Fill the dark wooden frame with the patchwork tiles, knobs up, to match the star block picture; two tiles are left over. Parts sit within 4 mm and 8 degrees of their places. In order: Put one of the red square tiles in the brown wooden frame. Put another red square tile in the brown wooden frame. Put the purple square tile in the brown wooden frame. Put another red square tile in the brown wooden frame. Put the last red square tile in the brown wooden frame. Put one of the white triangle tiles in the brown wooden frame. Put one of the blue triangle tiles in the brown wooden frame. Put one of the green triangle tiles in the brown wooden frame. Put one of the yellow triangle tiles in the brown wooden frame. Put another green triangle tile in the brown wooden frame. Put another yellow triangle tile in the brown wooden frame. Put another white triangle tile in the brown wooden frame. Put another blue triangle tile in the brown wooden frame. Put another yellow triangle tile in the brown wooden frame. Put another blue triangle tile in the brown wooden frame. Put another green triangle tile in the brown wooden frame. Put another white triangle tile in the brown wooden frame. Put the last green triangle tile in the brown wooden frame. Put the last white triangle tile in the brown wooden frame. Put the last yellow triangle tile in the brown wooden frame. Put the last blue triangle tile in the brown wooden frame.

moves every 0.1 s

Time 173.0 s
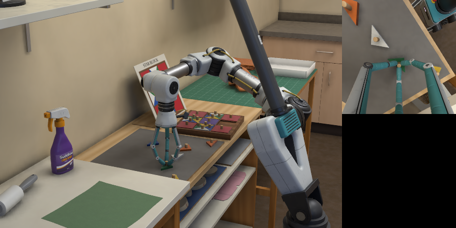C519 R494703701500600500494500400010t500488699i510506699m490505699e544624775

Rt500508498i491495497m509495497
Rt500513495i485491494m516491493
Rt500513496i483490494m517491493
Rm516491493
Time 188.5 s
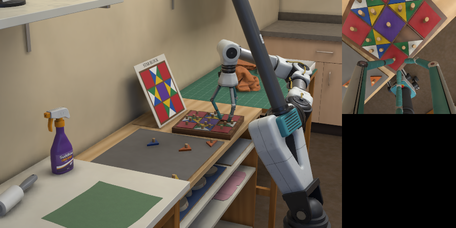C519 R557690791500600501598501481036t500475699i521512699m479512699e637649814

R471499435500509500500
R470500436499509500500e448483504
R470499436499509500500e444479500
R471498435499509500500
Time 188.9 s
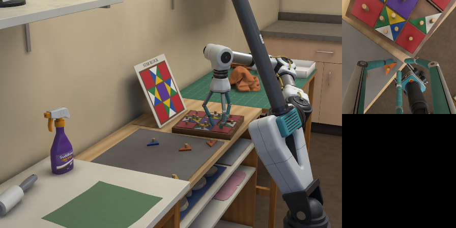C519 R546690768500600501595500470036t500475699i521512699m479512699e619642816

R471498435499509500500
R471499435499508501500
R471499435499508501500e437480484
R471499436499508501500e439479480
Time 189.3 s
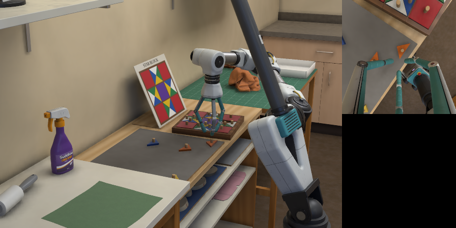C519 R537690747500600501592501461036t500475699i521512699m479512699e597634812

R471499436499509500500e439478475
R471499436499509500500
R470499436500509500500
R470499435500509501500
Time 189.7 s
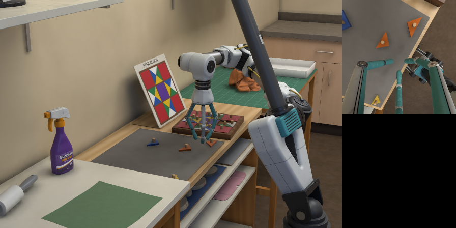C519 R527690726500600501588500452036t500475699i521512699m479512699e575626802

R471499435500509501500
R471499435499509501500e450484456
R471499436499508501500
R471499436499508501500
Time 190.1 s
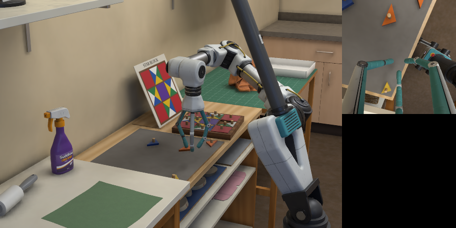C519 R517690705500600501582500443036t500475699i521512699m479512699e557620786

R471499436499508501500
R471500436499509500500
R471503436499509500500
R472506438500509501500
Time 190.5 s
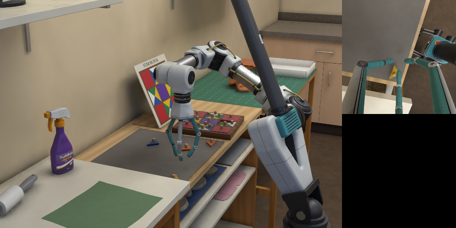C519 R507690684501600500576500435036t500475699i521512699m479512699e543617768

R476513448500508501500
R482519461500508501500
R490520477499507501500
R496516488499506501500
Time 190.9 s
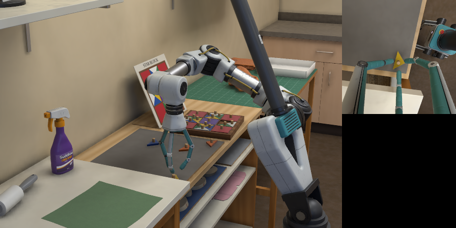C519 R501696672500600501570500429036t500475699i521512699m479512699e535618754

R499509495
R500504498
hold
hold
hold
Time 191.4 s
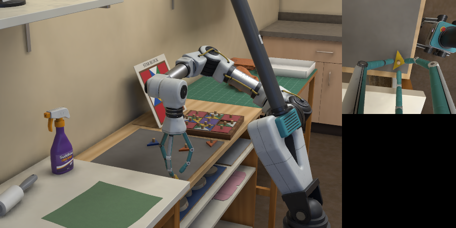C519 R501698672500600500569500427036t500475699i521512699m479512699e534619754

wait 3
R501500500
hold
hold
R500499499
hold
hold
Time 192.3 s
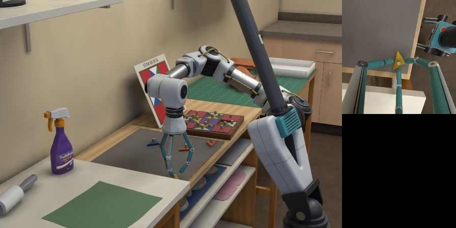C519 R501698672500600500569500427036t500475699i521512699m479512699e534619754

R500505499500501500500t500505500i496498500m504498500
R500511499t500510500i491495500m509495500
R499514499t500511500i491495500m509495500
R499512499t500510500i491495500m509495500
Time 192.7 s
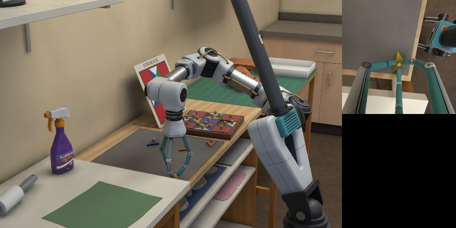C519 R501702672500600500568500427016t500486699i513507699m487507699e534620754

R500507499501500500500t500503499i496498499m504498499
Rt500501500i500500501m500500501
R501501499i500499500m500499500
Rt500506499i493496498m507496498
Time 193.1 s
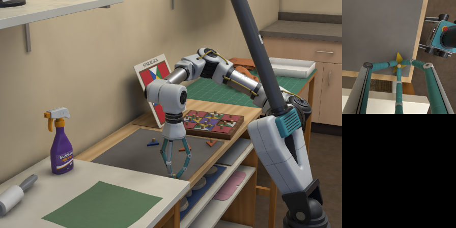C519 R501703672500600501568501427012t500488699i511506699m489506699e533621754

Rt500511496i486492494m514492494
Rt500513495i483491493m517491493
hold
hold
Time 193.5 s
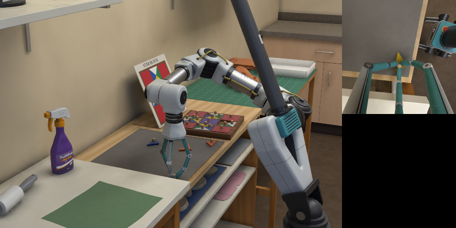C519 R501703672500600501568501427007t500491698i509505699m491505699e533621754

R500490499m515491493
R501479501
R502467509
R505462521
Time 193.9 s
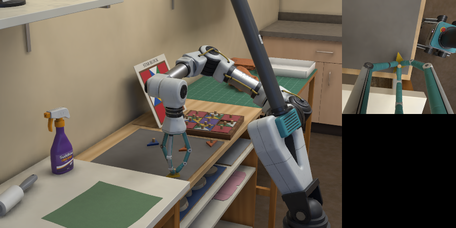C519 R501698673500600501568501427007t500491698i509505699m491505698e535619754

R509467539e523489536
R513478554500499499500e529494548
R516488565
R516495569500498499500
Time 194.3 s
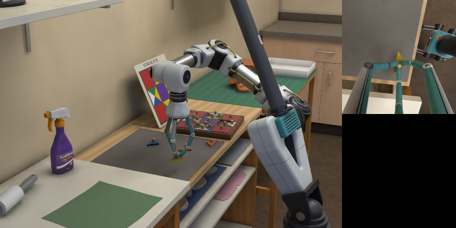C519 R504690688500600500569500427007t500491698i509505699m491505698e544616768

R517498570500497500500
R518500570501497500500
R519499569501497500500
R520499567501497499500
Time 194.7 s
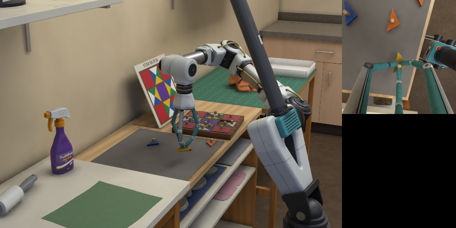C519 R511689714499600500571500430007t500491698i509505699m491505698e558620787

R520499567501497499500
R521499567501497499500e552517541
R522499567501497500500e555518538
R524499566501497500500e556519534
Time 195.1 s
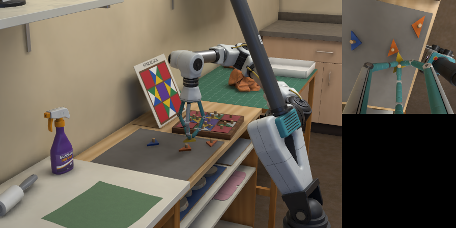C519 R517689734500600500573500432007t500491698i509505699m491505698e575625801

R525499565501497500500e557519530
R526499565e558520526
R527499564501497499500e557520522
R528498564e557522519
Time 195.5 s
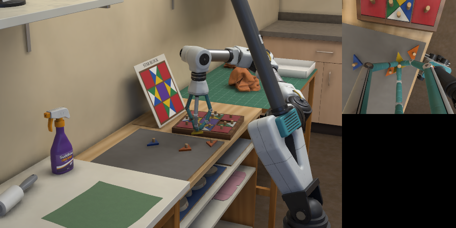C519 R526689759500600500576500435007t500491698i509505699m491505698e594631810

R530499563501497499500e557521515
R530499563501497500500e555521511
R531498562501497500500e554521508
R532498561501497500500e553520505
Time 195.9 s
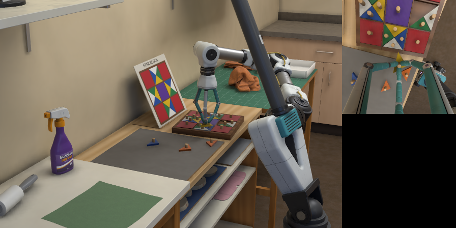C519 R536689780500600500578500437007t500491698i509505699m491505698e612638815

R533500562501497499500e550519502
R534500562
R535500561501498500500t500510497i484490493m516492494
R533504558501498500500
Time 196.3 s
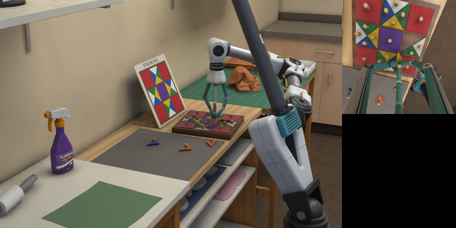C519 R547690801500600500579500439007t500491698i509505699m491505698e629644815

R527512547
R519519532
R511519516
R504516506
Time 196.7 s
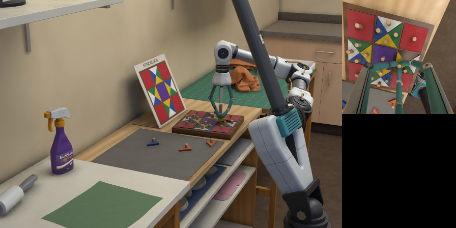C519 R553696812500600500580500440007t500491698i509505699m492505699e638649814

hold
R500503499
hold
hold
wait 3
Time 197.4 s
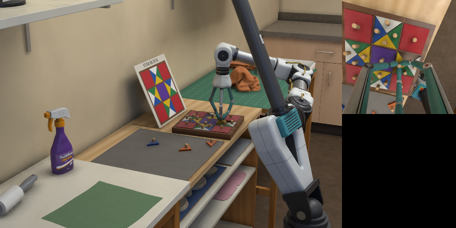C519 R553697812500600501580501440007t500491698i509505699m492505699e638650814

R500498498i484492493m515491493
hold
hold
R500498498499500500500
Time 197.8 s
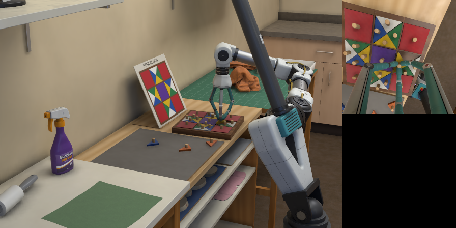C519 R553697812500600501580501440007t500491698i509505698m491505699e638650814

R501500499
R501503499
R501507499
R499507498
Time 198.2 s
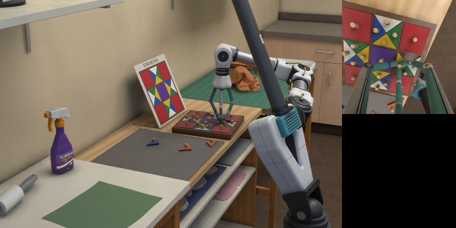C519 R553699812500600500580500440007t500491698i509505698m491505699e639651814

R498505498
R498502498
R499501498
hold
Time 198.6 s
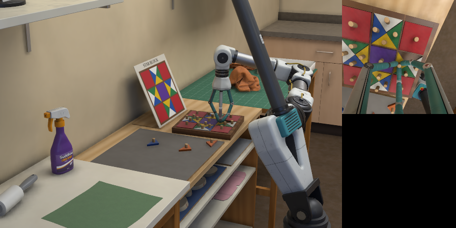C519 R553700812500600500580500440007t500491698i509505698m492505698e639651814

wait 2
Rt500507497i487493495m511494495
R500499499500501500500t500503499i496498498m504498498
Rt500499500i501500500m499500500
R500498499t500499500i501501500m499500500
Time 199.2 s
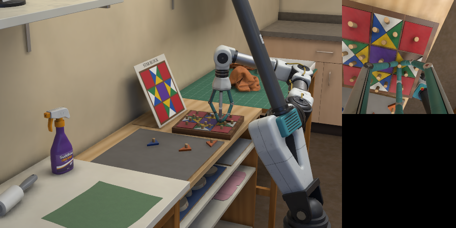C519 R553700812500600500580500440009t500490698i510506699m491506698e639651814

Rt500498500i501501500m499501500
R500496499t500498500i502501500m498501500
R500489498t500494500i505503500m495503500
R498480497t500489501i509505501m490505501
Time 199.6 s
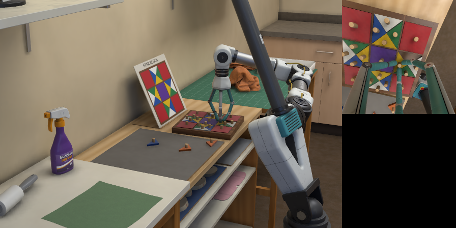C519 R553699812500600500580500439018t500485698i514508699m487508699e638651814

R488473489500502500500t500489501e485486502
R475471481500504500500
R461478471500507500500i502501500
R453486464500509500500i501501500m499501500
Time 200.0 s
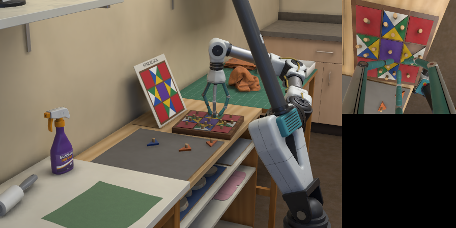C519 R544691806500600500576500436034t500476699i520512700m480511700e631645815

R448494461500511500500
R447497459500512500500
R446498459500512500500e443485497
R446498459500512500500e444485494
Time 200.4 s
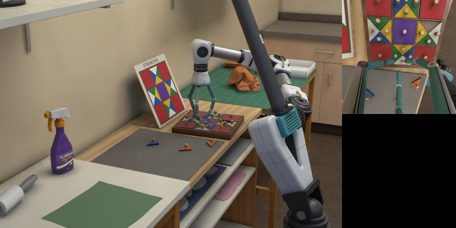C519 R527690793501600500567499426035t500476699i521512700m479512700e612640815

R446498459500512500500e444486491
R446499460500513501500e443488488
R446499460500513501500e442490485
R447499460500512501500e444490482
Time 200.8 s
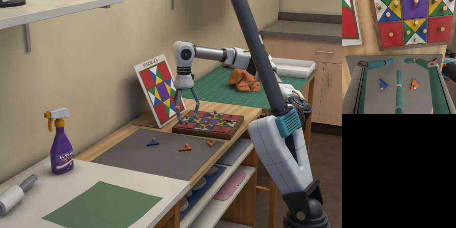C519 R511690782501600500557499418035t500476699i521512700m479512700e593635811

R447499459500512501500
R447499459500512501500
R447502459500512501500
R448506461500512500500
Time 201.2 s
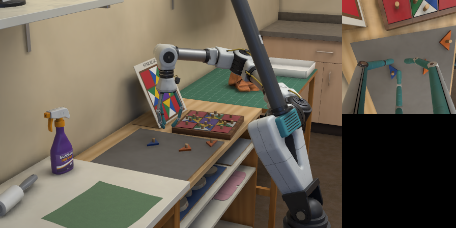C519 R491690767501600499544499410035t500476699i521512700m479512700e574631803

R456513467500512500500
R467519474501512501500
R481519485501510501500
R491516492500508501500
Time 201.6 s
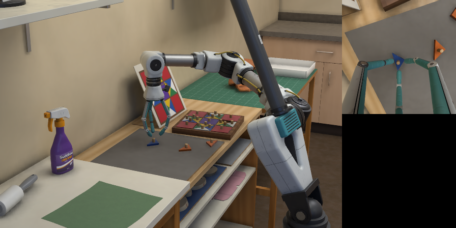C519 R480696759501600500532500405035t500476699i521512700m479512700e561633796

R497508497500505501500
hold
R501500499
hold
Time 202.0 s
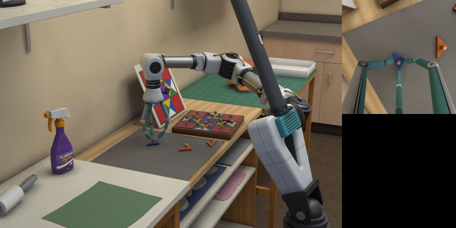C519 R480698759500600500529500404035t500476699i521512700m479512700e561634796

hold
hold
R500505499t500502500i497498500m502498500
R500511499t500508500i493496500m507496500
R500514499t500511500i489494500m510494500
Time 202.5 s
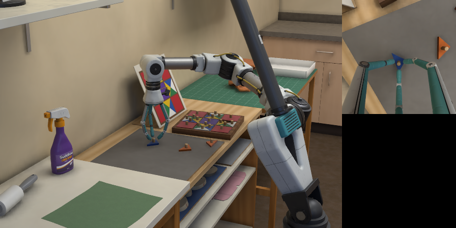C519 R480699759500600500529500404029t500479699i518511700m481511700e561634797

R500512499t500511500i490494500m510494500
R500507499t500503499i495497498m505497498
Rt500501500i499499500m501499500
Rt500502499i497498499m503499499
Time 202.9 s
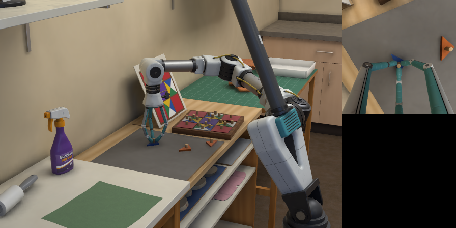C519 R480703759500600500529500404011t500487699i510506699m490506699e561636797

Rt500508498i491494497m509495497
Rt500512496i484491494m516491494
Rt500513496i483490493m517490493
hold
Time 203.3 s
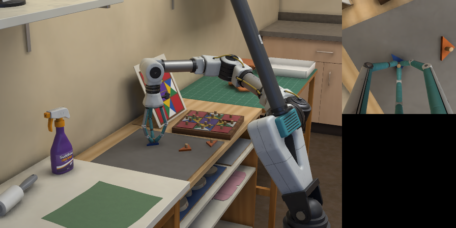C519 R480703759500600500529500404007t500490699i508505699m492505699e560636797

hold
R501489499
R502479500
R508466504
R518461510500501500500e516484505
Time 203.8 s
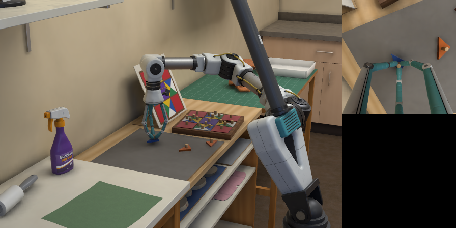C519 R480698760500600500529500404007t500490699i508505699m492505699e561634797

R532467521500507500500e532486515
R545477529500513500500
R553488535500523500500
R556495537500529500500
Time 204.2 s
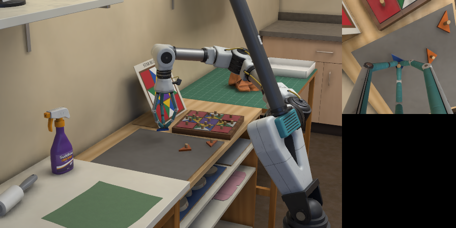C519 R490690767500600500521500402007t500490699i508505699m492505699e574630803

R557497538500534499500
R556499538500536499500
R556499538500536499500
R556499537500536499500e562510515
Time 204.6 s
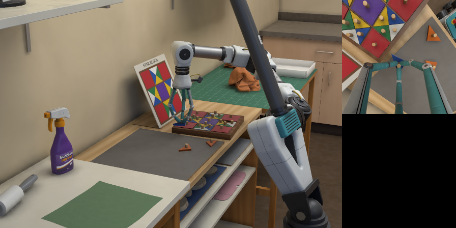C519 R511689781499600500478500402007t500490699i508505699m492505699e594632811

R557498537500536499500e560509511
R557498537500536499500
R557499537500536499500
R556499538500536499500
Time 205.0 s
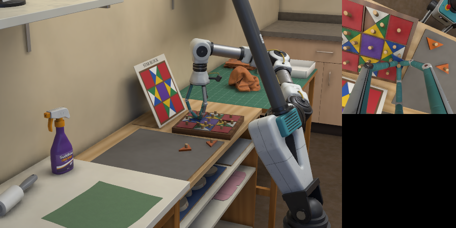C519 R530689794499600500441499419007t500490699i508505699m492505699e615635814

R556499537500536499500
R556499537500535499500
R556501537501531499500
R554504536501525499500
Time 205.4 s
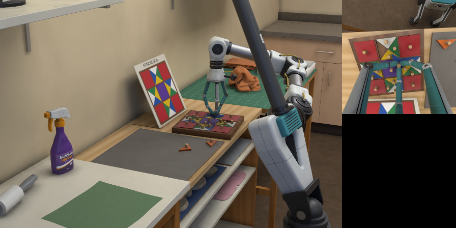C519 R548689807500600500414499449007t500490699i508505699m492505699e633643814

R544512529501516499500
R532518520
R517520510
R508516503500500500500
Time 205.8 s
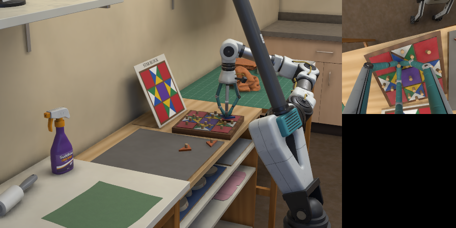C519 R560694815500600500408500461007t500490699i508505699m492505699e645649812

R502509500
hold
hold
hold
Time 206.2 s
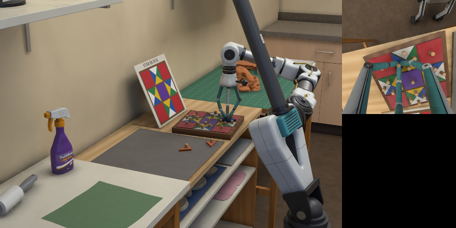C519 R561697816500600500408500461007t500490699i508505699m492505699e646651812

hold
R500499498
R500500497
R501504497
R501507498i484490493m515490494
R501508498
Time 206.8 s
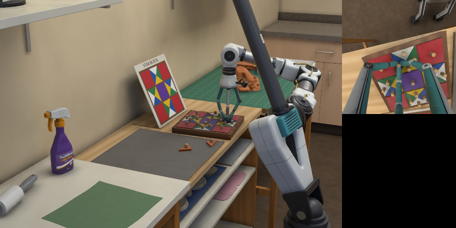C519 R561699815500600500408500461007t500490699i508505699m492505699e646651812

R500506499
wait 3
Rt500506498i492495497m508495497
Rt500501500i499500500m500500501
R500499499t500499500i501500500m499500500
Rt500498500i501501500m499501500
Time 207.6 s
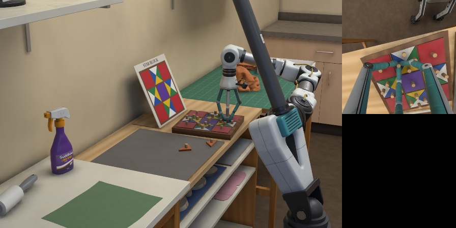C519 R561700815500600500408500461010t500488699i509505699m490505700e647652812

Ri502501499m498501499
R500497498t500497500i502501500m498501500
R501489498t500492500i508505500m491505500
R501479498t500486500i513507500m488507500
R500466498t500487500i513507500m488507500
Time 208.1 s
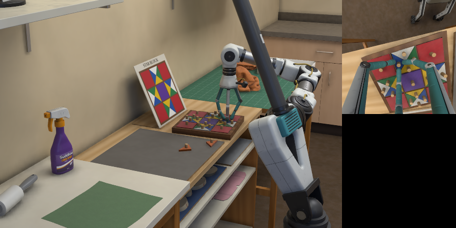C519 R561698815500600500408500461028t500479699i517510699m483510699e646651812

R499458498
R495454497
R491452494m499501500
R486454492
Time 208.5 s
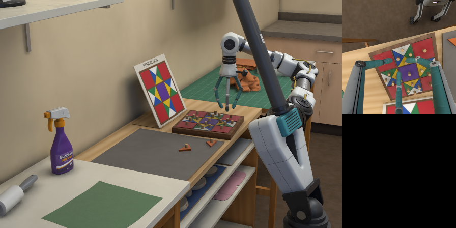C519 R560684815500600500408500461044t500471699i525514699m475514699e642646813

R482455490501500499500e475471500
R479456489e473468499
R479458489e476465496
R481464490e480472496
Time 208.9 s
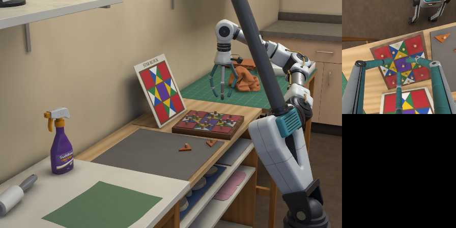C519 R553670812501600500408501461045t500471699i525514699m475514699e633636812

R486472492e484478496
R491483494e490486497
hold
hold
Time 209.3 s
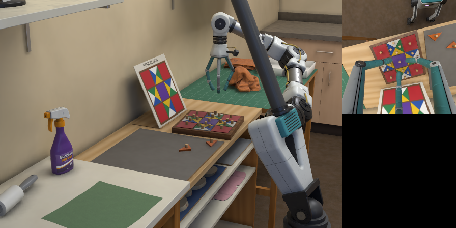C519 R549663810501600500408501461045t500471699i525514699m475514699e629630811

hold
hold
hold
hold
